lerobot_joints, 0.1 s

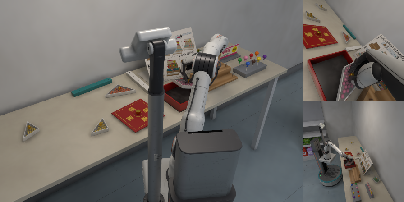R joints 26 29 76 14 89 -122, 666 -139 116, 1 2 -100, 52 85 3, 4, tips 21 52 176, 34 79 178, 8 77 177, -15 61 79, -31 59 72. Torso joints 387. Base. Camera -815 257 1045, 81 -9 -58, -11 -99 1
{"j1.pos": 26.1, "j2.pos": 29.4, "j3.pos": 76.0, "j4.pos": 13.8, "j5.pos": 89.2, "j6.pos": -122.1, "grip.pos": 3, "thumb_x.pos": 21.4, "thumb_y.pos": 52.4, "thumb_z.pos": 176.5, "index_x.pos": 34.0, "index_y.pos": 78.9, "index_z.pos": 178.2, "middle_x.pos": 8.3, "middle_y.pos": 76.9, "middle_z.pos": 177.0, "ring_x.pos": -14.7, "ring_y.pos": 60.8, "ring_z.pos": 79.2, "little_x.pos": -31.5, "little_y.pos": 59.3, "little_z.pos": 72.1, "t1.pos": 386.7, "forward.pos": 0.0, "left.pos": 0.0, "turn_left.pos": 0.0}

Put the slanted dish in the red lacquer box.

{"j1.pos": 26.1, "j2.pos": 31.3, "j3.pos": 74.8, "j4.pos": 13.0, "j5.pos": 90.3, "j6.pos": -123.0, "grip.pos": 0, "thumb_x.pos": 22.2, "thumb_y.pos": 62.3, "thumb_z.pos": 173.5, "index_x.pos": 32.6, "index_y.pos": 73.0, "index_z.pos": 176.2, "middle_x.pos": 8.4, "middle_y.pos": 72.5, "middle_z.pos": 175.1, "ring_x.pos": -14.7, "ring_y.pos": 60.9, "ring_z.pos": 79.1, "little_x.pos": -30.8, "little_y.pos": 59.2, "little_z.pos": 72.1, "t1.pos": 386.8, "forward.pos": 0.0, "left.pos": -0.1, "turn_left.pos": 0.0}
